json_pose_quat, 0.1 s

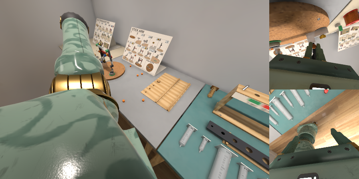R 346 -222 254, 0 0 -100, 0 -100 0, 110. L 160 816 76, 75 50 -44, -27 83 50, 13. Base. Head 66 46. Camera 161 74 457, 28 64 -72, 91 -41 0
{"right": {"position": [0.346, -0.222, 0.254], "rotation": [0.000, -1.000, 0.000, 0.002], "gripper": 0.110}, "left": {"position": [0.160, 0.816, 0.076], "rotation": [0.442, -0.004, 0.847, 0.295], "gripper": 0.013}, "base": [0.000, 0.000, 0.000], "head": [1.151, 0.800]}

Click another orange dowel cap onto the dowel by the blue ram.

{"left": {"position": [0.165, 0.818, 0.077], "rotation": [0.442, -0.005, 0.847, 0.295], "gripper": 0.000}}
